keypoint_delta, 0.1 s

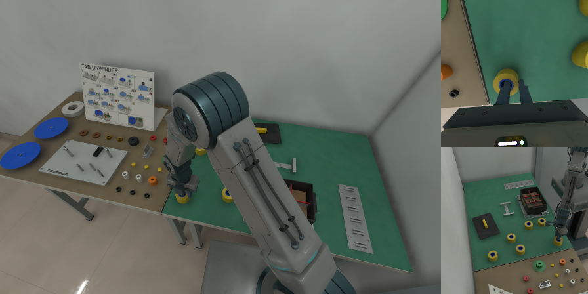R -136 728 375, 0 100 0, 97 0 -23, 18. Base. Camera 1570, 0 76 65, 100 0 0

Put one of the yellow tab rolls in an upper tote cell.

R501479500504500499495500501 B500500500
